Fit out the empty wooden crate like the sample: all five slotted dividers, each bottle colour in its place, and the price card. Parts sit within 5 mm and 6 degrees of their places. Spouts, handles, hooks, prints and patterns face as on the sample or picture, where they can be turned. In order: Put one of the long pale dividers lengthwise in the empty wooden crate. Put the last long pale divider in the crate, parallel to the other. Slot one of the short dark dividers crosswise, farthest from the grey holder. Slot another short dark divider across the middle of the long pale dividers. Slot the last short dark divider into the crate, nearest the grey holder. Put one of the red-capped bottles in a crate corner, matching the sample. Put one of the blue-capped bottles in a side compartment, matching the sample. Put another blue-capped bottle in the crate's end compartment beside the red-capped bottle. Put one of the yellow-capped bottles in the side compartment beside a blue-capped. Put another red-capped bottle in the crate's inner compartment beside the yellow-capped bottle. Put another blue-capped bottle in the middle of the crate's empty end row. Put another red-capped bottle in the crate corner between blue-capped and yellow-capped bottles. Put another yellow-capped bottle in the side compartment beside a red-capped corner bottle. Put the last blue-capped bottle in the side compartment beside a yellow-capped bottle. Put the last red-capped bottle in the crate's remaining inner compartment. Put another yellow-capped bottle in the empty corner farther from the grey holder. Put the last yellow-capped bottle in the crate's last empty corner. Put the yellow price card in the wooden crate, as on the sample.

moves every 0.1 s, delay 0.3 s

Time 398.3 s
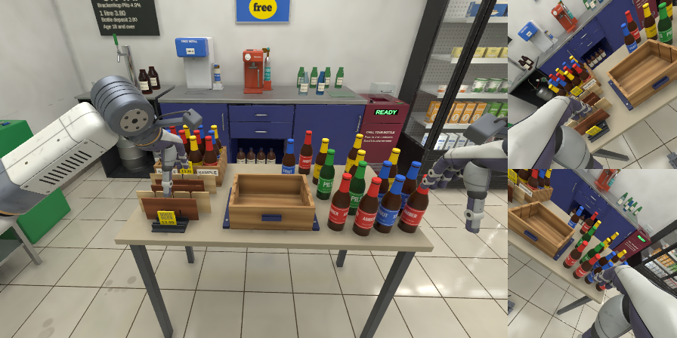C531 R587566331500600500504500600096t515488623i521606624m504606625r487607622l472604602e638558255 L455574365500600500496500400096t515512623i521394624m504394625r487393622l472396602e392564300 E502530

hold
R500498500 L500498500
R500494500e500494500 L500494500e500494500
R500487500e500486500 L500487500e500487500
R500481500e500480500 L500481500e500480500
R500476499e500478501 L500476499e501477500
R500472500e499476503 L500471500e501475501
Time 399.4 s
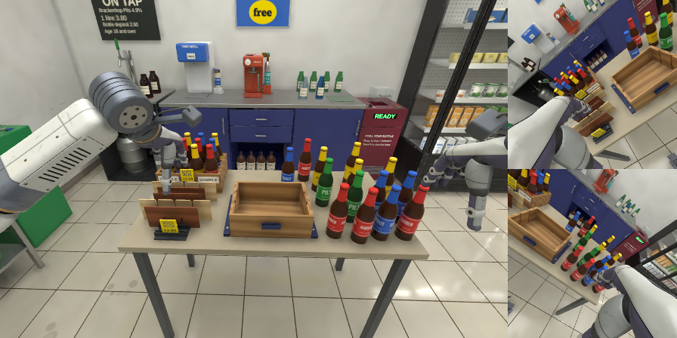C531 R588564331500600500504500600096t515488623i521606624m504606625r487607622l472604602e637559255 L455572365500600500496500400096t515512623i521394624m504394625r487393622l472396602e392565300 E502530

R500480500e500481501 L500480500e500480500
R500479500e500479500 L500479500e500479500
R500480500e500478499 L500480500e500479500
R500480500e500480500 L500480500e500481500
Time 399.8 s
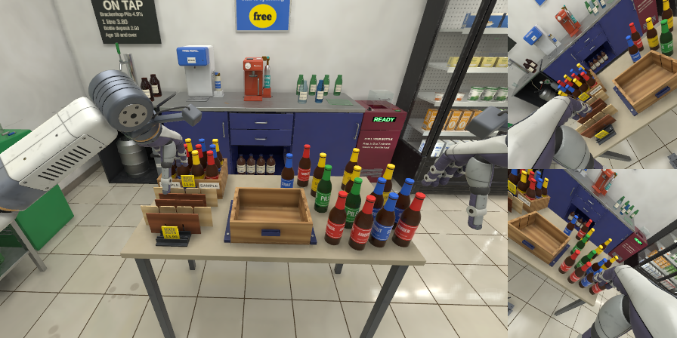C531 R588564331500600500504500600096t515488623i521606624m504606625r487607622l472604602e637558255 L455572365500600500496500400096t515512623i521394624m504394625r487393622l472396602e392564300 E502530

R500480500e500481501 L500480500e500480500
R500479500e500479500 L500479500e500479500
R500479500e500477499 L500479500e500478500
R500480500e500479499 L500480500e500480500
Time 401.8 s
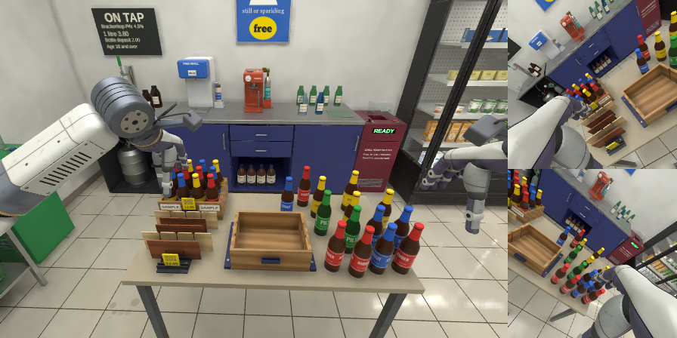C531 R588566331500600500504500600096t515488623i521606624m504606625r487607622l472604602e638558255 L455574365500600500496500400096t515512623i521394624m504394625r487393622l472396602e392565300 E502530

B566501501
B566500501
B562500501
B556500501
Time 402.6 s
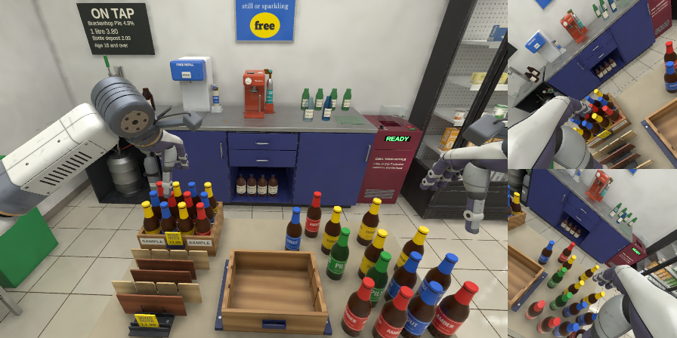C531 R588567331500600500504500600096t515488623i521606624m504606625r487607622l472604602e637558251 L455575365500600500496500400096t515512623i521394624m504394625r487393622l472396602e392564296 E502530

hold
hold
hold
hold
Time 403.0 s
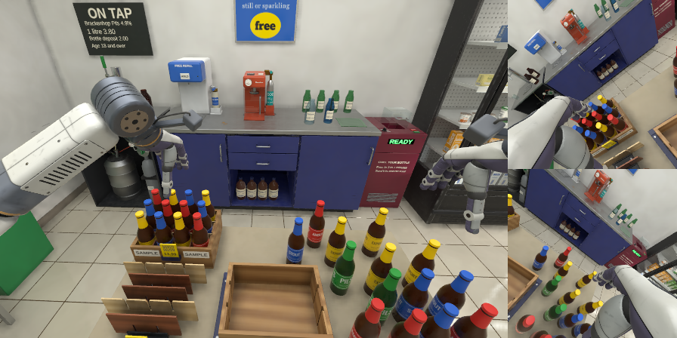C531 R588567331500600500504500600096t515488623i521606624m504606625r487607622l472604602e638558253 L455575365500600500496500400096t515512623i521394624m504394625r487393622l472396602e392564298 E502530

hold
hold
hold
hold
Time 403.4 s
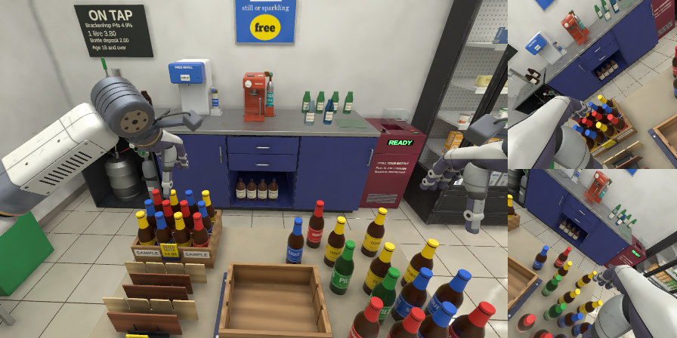C531 R588566331500600500504500600096t515488623i521606624m504606625r487607622l472604602e638558255 L455574365500600500496500400096t515512623i521394624m504394625r487393622l472396602e392565300 E502530

hold
E499501
E488517
E466545
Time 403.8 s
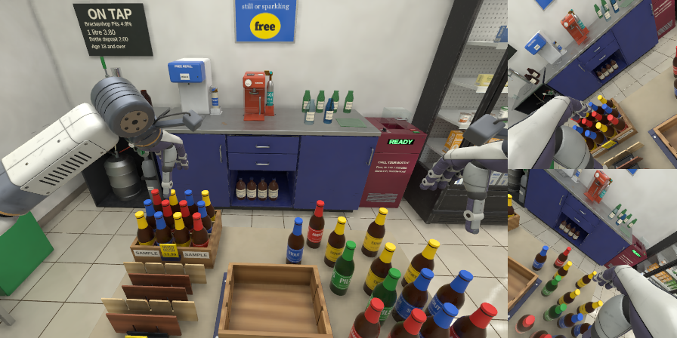C531 R588567331500600500504500600096t515488623i521606624m504606625r487607622l472604602e638558254 L455575365500600500496500400096t515512623i521394624m504394625r487393622l472396602e392565299 E502530

E442577
E427597
E427598
E443576
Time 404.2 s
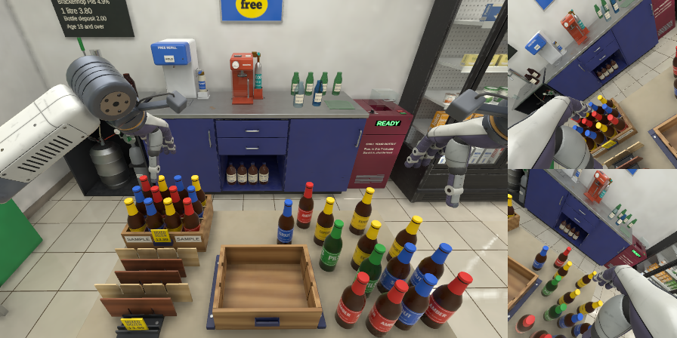C537 R579564338500600500497500600096t515488623i521606624m504606625r487607622l472604602e635556266 L444572362500600500504500400096t515512623i521394624m504394625r487393622l472396602e387562291 E498536

hold
hold
hold
hold
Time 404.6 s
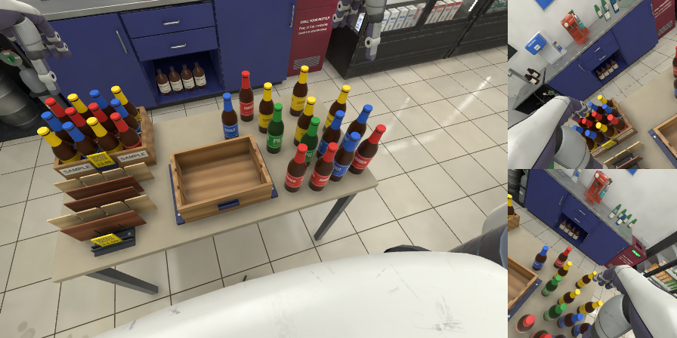C559 R544556361500600500468500595096t515488623i521606624m504606625r487607622l472604602e618547307 L408564345500600500532500405096t515512623i521394624m504394625r487393622l472396602e373554262 E481558

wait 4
Li501500500r500507501l500501500
Li502500500m501500500r500533498l502518507
Lm502500500r502561474l505549500
Li502500500r502555453l507562474
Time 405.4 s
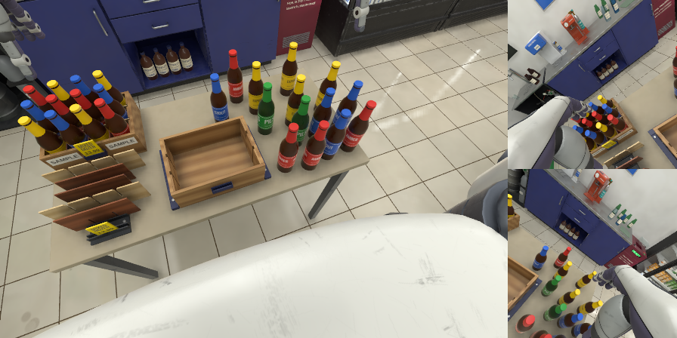C561 R540555363500600500465500594096t515488623i521606624m504606625r487607622l472604602e616546312 L404563343500600500535500406096t515512623i521394624m504394625r487393622l472396602e372553258 E480561

Lr504531452l505544455
Lr502507473l503515461
Ll501500480
Lr500500494
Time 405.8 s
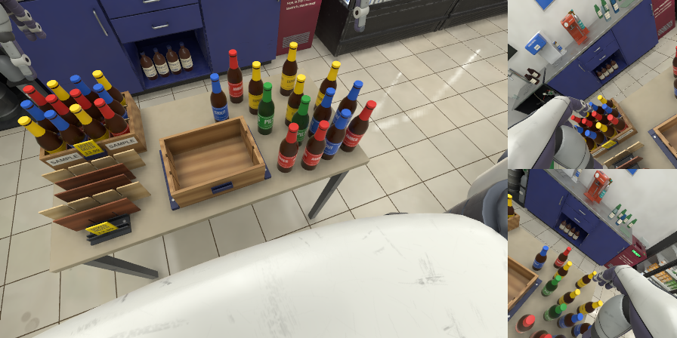C561 R540555363500600500465500594096t515488623i521606624m504606625r487607622l472604602e616546312 L404563343500600500535500406096t515512623i523395624m506394625r489453598l475445602e372553258 E480561

L499503499t500498501i500501501m500502500l501500496
L497510497
L495518494i500504501m500501500
L493525492t500486503i499510502m500508501r500499498l500500498
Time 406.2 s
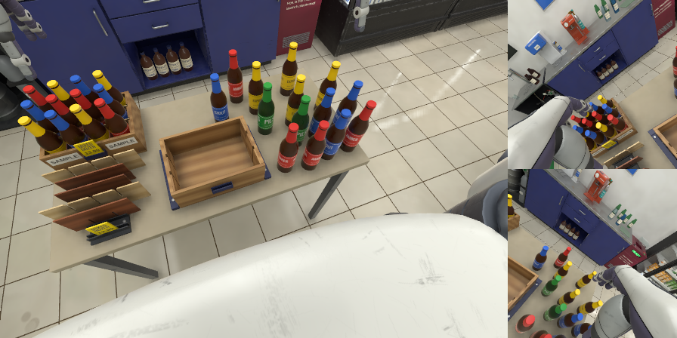C561 R540555363500600500465500594096t515488623i521606624m504606625r487607622l472604602e616546312 L404563343500600500535500406096t515512623i524395624m506394625r490460570l479461562e372553258 E480561

L492528490t500494501i500503500m500505500r500499500l500501500
L491530490i500498499m500504500
L492530490t500500499i501494498m500504500r500500501l500500501
L492531490t500498500i501495498m500504500
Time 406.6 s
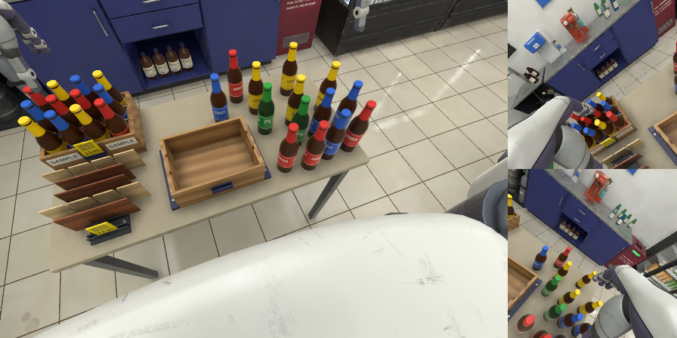C561 R540555363500600500465500594096t515488623i521606624m504606625r487607622l472604602e616546312 L402569341500600500535500406093t515508624i523403627m506397626r490460566l479461559e370556254 E480561

L491530490t500497500i501502498m500504500
L492530490t500496500i500499499m500504500
L492530490i500491498m500505500
L492530490t500497499
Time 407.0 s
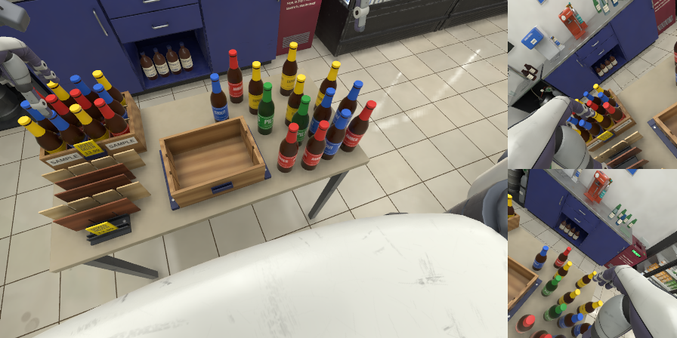C561 R540555363500600500465500594096t515488623i521606624m504606625r487607622l472604602e616546312 L399582337500600500535500406083t515502625i523406627m506404626r490460566l479461560e367562246 E480561

L492531490t500497500m501505500e496505480
L492531490t500496500m501505500
L491530490t500495500m500505500
L491530490m500505500
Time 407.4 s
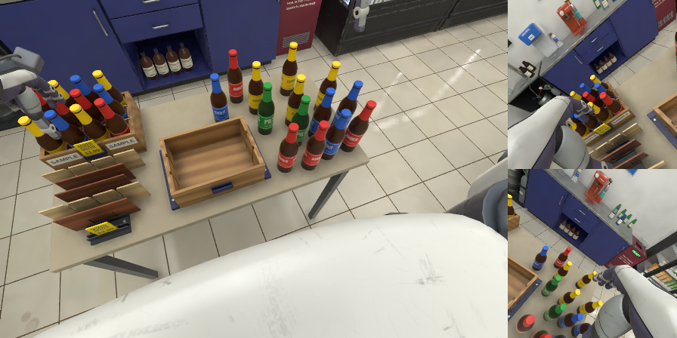C561 R540555363500600500465500594096t515488623i521606624m504606625r487607622l472604602e616546312 L395595332500600500535500406080t515498625i524398625m506409626r490460566l479461560e366567237 E480561

L492530490t499490500m500505500
L492530489t499496500m500505500
L492530490t500490500m500505500
L491530490t500498500m500506500
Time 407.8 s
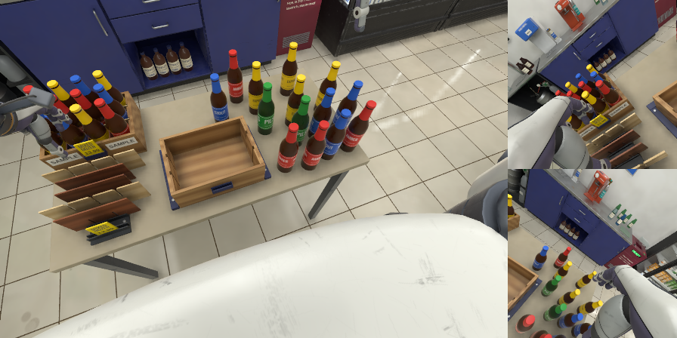C561 R540555363500600500465500594096t515488623i521606624m504606625r487607622l472604602e616546312 L392608328500600500535500406073t516493624i524397625m506415626r490460566l479461560e365569230 E480561

L491531490t500491500m500506500
L492530491t500498500m500506500
L493530491t500491500m500506500
L493530491t500498500m500506500
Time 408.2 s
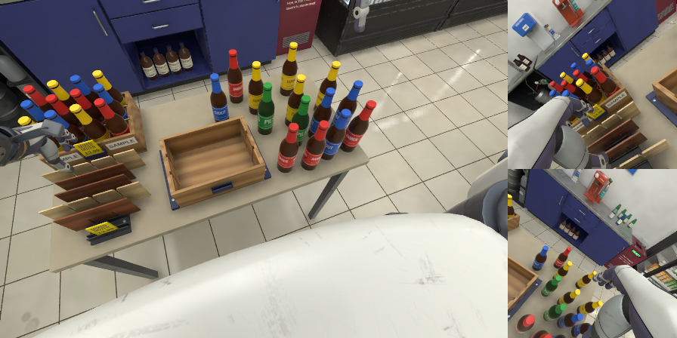C561 R540555363500600500465500594096t515488623i521606624m504606625r487607622l472604602e616546312 L388623323500600500535500406060t515485625i524397625m506422626r490460566l479461560e364572222 E480561

L493530491t500491500m500506500
L493531491t500497500m500506500e501503494
L493531492t500491500m500506500
L493529492t500497500m500505500
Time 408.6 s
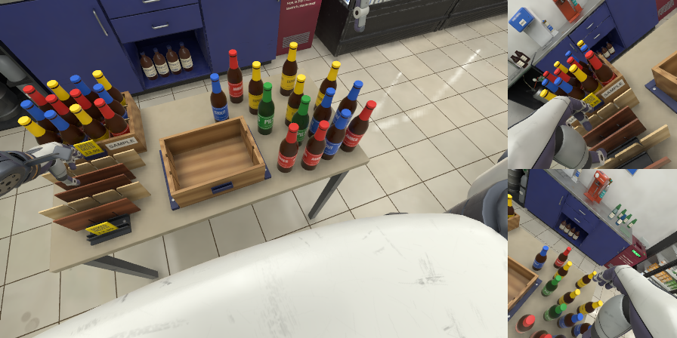C561 R540555363500600500465500594096t515488623i521606624m504606625r487607622l472604602e616546312 L384635319500600500535500406050t515478625i524397625m506430626r490460566l479461560e365574218 E480561

L495525493t500497500m500504500
L496518495t500497500
L498511497
Lt500499499i500503501m500502499
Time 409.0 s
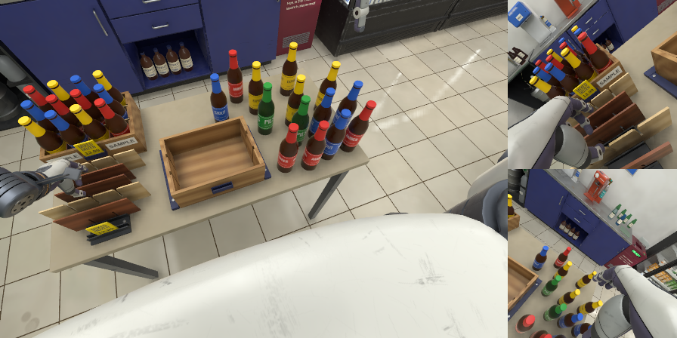C561 R540555363500600500465500594096t515488623i521606624m504606625r487607622l472604602e616546312 L382647316500600500535500406040t515471625i524397625m506436626r490460566l479461560e366576217 E480561

L500501500t501488496i499510502m500507497r500500498l500500498
Lt500499500i500510500m500501500r500501500l501500500
Li500510500m500498501r500501500
Li501507499r500500501l500500501
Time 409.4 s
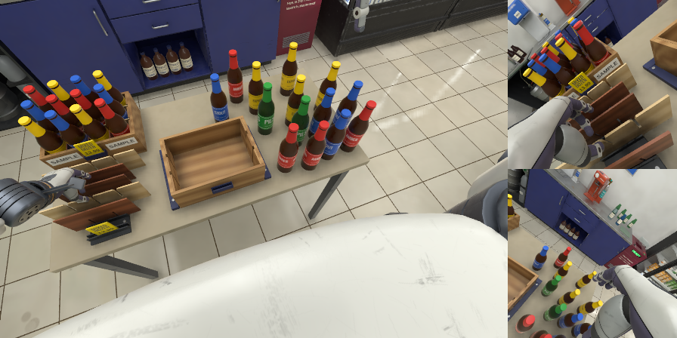C561 R540555363500600500465500594096t515488623i521606624m504606625r487607622l472604602e616546312 L381652315500600500535500406036t515469625i524397625m506439626r490460566l479461560e366577216 E480561

Li500510499
Li500510500
Li500511500
Li500512500
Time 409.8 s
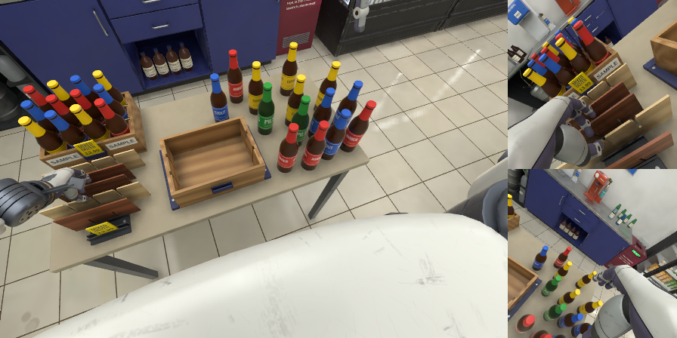C561 R540555363500600500465500594096t515488623i521606624m504606625r487607622l472604602e616546312 L381652315500600500535500406027t515467624i524410626m506439625r490460566l479461559e366577216 E480561

Li500512500
Li500513500
Lt500496499i500505500m500502499
L500503500t500500499i500500499m500500499
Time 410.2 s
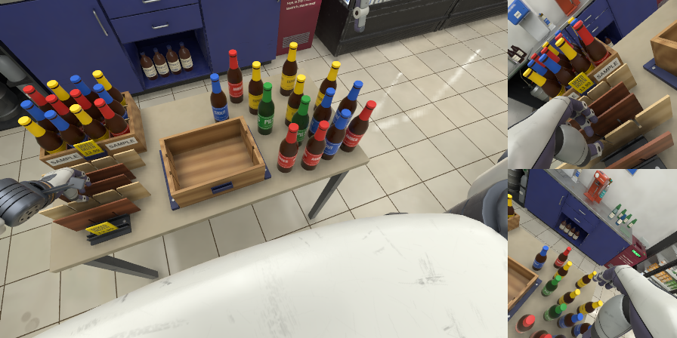C561 R540555363500600500465500594096t515488623i521606624m504606625r487607622l472604602e616546312 L381652315500600500535500406021t515467625i524424626m506439626r490460566l478461560e366577216 E480561

L501508500t500501500i500503500m500499500
L501515500i500506500m500499500
L500519499t500500501i500501500m500501500
L500518499t500496500i500506500m500504500
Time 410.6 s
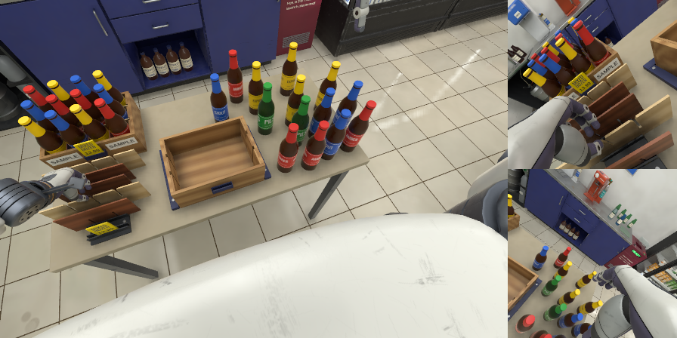C561 R540555363500600500465500594096t515488623i521606624m504606625r487607622l472604602e616546312 L381652315500600500535500406014t515465624i524433625m506440625r490460566l478461560e366577216 E480561

L500515499t500495500i500505500m500504500
L500510500t500495500m500504501
L500507500t500496500i500506500m500505500
Lt500495500i500506500m500505500
